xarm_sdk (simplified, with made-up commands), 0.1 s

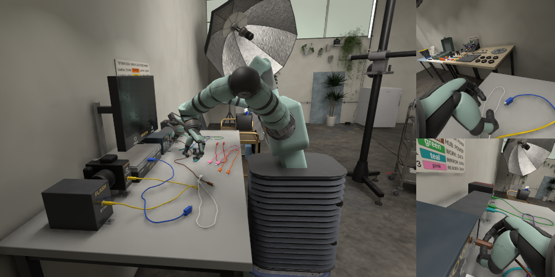R 658 -118 48, 57 -9 -81, -16 -99 0, 1, tips 13 29 90, 16 46 92, 5 38 52. L 439 410 142, 29 41 -87, 82 -57 0, 13, tips 14 -22 90, 14 -57 92, 5 -37 62. Base. Camera 292 1128 423, 11 -96 -27, -99 -11 -2
right.set_servo_cartesian([658.3, -118.3, 48.0, -179.8, -35.5, -9.0])
right.set_gripper_position(11)
right.move_thumb(12.5, 28.8, 90.2)
right.move_index(15.6, 46.4, 91.9)
right.move_middle(5.1, 38.3, 52.3)
left.set_servo_cartesian([439.3, 410.2, 142.1, 179.9, -29.9, 55.3])
left.set_gripper_position(132)
left.move_thumb(14.2, -21.6, 90.5)
left.move_index(14.2, -56.8, 91.6)
left.move_middle(5.3, -36.7, 62.2)
base.move(0.0, 0.0, 0.0)

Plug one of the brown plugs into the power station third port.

right.set_servo_cartesian([666.0, -119.5, 47.5, -179.9, -35.5, -10.0])
right.set_gripper_position(0)
right.move_thumb(18.9, 52.4, 73.4)
right.move_index(20.6, 25.1, 74.7)
right.move_middle(5.1, 38.3, 52.4)
left.set_servo_cartesian([440.3, 410.0, 141.7, 180.0, -29.9, 55.2])
left.set_gripper_position(137)
left.move_thumb(14.3, -21.7, 90.5)
left.move_index(13.9, -56.5, 91.5)
left.move_middle(5.2, -36.9, 62.4)
base.move(0.1, 0.1, 0.0)
